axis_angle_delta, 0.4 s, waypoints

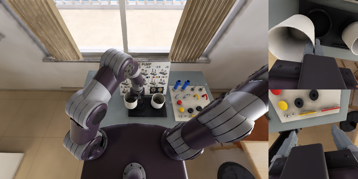R 274 -529 212, 0 0 -100, 0 -100 0, 94. L 375 -21 146, -1 0 -100, 0 -100 0, 7. Base. Head 0 58. Camera 11 -2 860, 53 0 -85, 0 -100 0

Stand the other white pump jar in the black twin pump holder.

right position: 0.0 0.0 0.0
left position: 1.0 -3.5 -0.8; rotation: 0.99 0.15 -0.02 0.1; gripper: 0.0
